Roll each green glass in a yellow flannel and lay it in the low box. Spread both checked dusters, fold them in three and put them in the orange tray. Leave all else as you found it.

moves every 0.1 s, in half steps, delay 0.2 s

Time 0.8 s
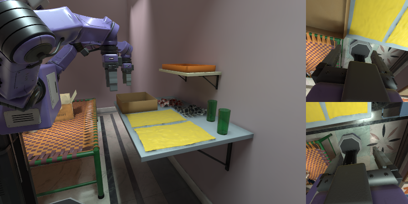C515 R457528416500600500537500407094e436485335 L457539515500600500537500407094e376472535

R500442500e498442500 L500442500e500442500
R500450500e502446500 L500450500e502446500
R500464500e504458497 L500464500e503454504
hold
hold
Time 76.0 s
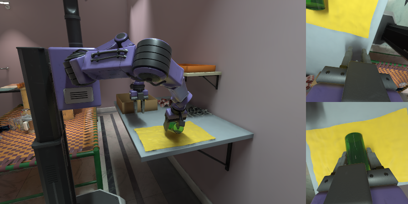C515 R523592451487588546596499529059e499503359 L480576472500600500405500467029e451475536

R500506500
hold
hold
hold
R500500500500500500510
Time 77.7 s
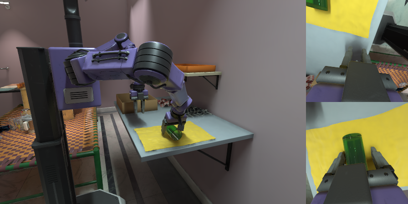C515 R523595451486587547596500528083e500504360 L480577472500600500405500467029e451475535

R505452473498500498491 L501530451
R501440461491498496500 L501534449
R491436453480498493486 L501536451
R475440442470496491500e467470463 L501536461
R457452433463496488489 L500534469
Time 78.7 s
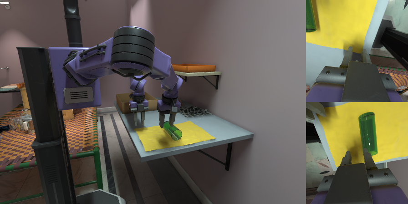C515 R511580430494598520595499530040e486498344 L480590458500600500405500467029e459483521

R421540433468496490500 L501530494
R441546454474498493500 L501524496
R460554469 L502520500
R474556482 L500516500
R484556489e512512508 L500514500
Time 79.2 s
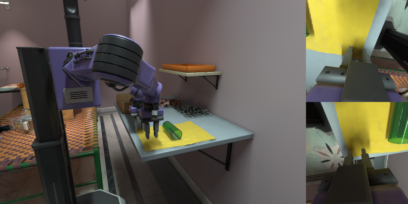C515 R496589417500600501595499532029e482502340 L480595457500600500405500467029e460487518

R491544494 L500510498
R496532499 L500508500
R498518500
R498510502
R500504500 L500502500500500500497
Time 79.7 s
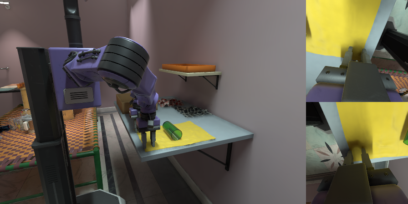C515 R494597416500600500595500532029e484503342 L480598457500600500405500467029e461488518

R500502500 L500502500500500500496
hold
L500502500500500500503
hold
hold
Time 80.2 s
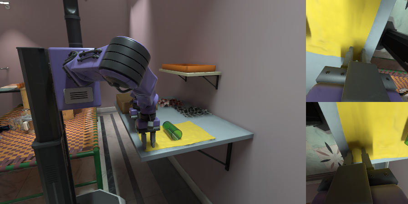C515 R494598416500600500595500532029e485503342 L480598457500600500405500467028e461488517

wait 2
R502502502500500500490 L502502502500500500492
R506502501500500500490 L505502503500500500490
R509502502500500500490 L509502504500500500493
R511502502500500500491 L511502504500500500491
R511502504 L511502504500500500494
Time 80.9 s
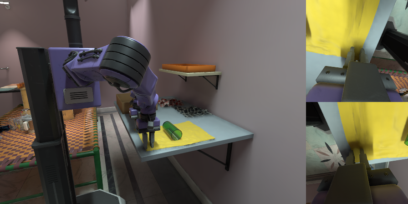C515 R494598416500600500595500532019e485503342 L481598457500600500405500468018e461488517

R511502504500500500495 L511502504500500500495
R511502504500500500495 L511502504
R509502502
L507502503
hold
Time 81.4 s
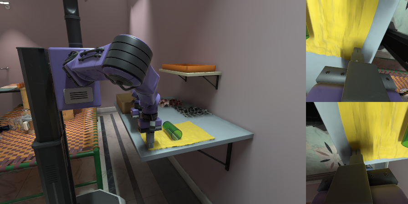C515 R496598416500600500595500532001e486502343 L482598457500600500405500468000e461489518

hold
hold
R502496500 L500496502
R504490501500500500523 L502490502500500500524
R509488502 L509488502
R513490506500500500534 L513490504500500500538
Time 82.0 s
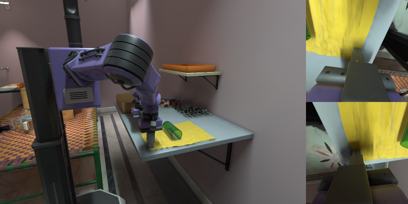C515 R496597416500600500595500532000e486502343 L483597458500600500405500468000e461489518

R518494507 L518496507
R520498509 L520498507
R515504505 L515504505
R509508502 L509508502
R504510499 L502512502
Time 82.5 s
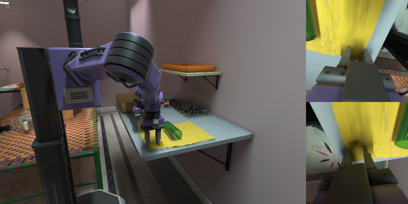C515 R499596418500600500595500532039e488500345 L486596459500600500405500468038e461489519

R500510500 L500510500
R500508500 L500508500
Le503508504
Re500504500
hold
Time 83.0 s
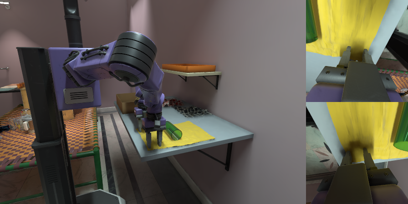C515 R500598418500600500595500532039e489500346 L487598459500600500405500468038e461490519

hold
hold
R500502500502500500492 L500502500500500500493
hold
hold
